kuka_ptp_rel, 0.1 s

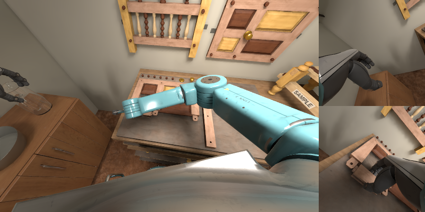R joints 71 4 -100 89 32 -93 113, 455 18 43, 1 1 -100, 93 -36 0, 34, tips 15 24 124, 21 72 125, 4 73 125. L joints 107 90 -96 121 61 -58 45, 470 421 286, 21 2 -98, -97 -10 -21, 54, tips 15 -12 125, 21 -81 126, 4 -82 125. Torso joints 382. Base. Head -11 55. Camera 115 -14 568, 56 -11 -82, -20 -98 0

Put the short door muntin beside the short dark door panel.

R: PTP_REL {A1 0.16, A2 0.22, A3 0.20, A4 -0.71, A5 0.08, A6 0.70, A7 -0.69}
R: GRIP(19.1)
L: GRIP(54.4)
